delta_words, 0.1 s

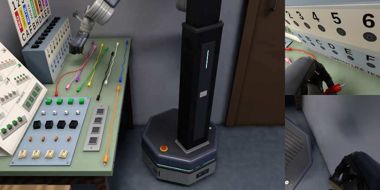R 387 837 1532, 24 86 -44, -41 50 76, 9, tips 18 30 107, 18 65 108, 6 43 74, -10 40 66, -21 39 60. L -389 693 1382, -13 97 21, 60 -9 80, 1, tips 18 -35 106, 19 -56 108, 7 -45 63, -10 -43 56, -22 -42 51. Base. Camera 1531, -2 58 81, 100 4 0

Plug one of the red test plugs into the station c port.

R right 0 tipaway 0 open 1t500499500i500500500m500500500r500500500l500500500 L right 2 up 7 near 44 tipaway 1 ccw 15 tipright 1 close 1t502486493i503514492m500500501r499500500l501501500 B500500500
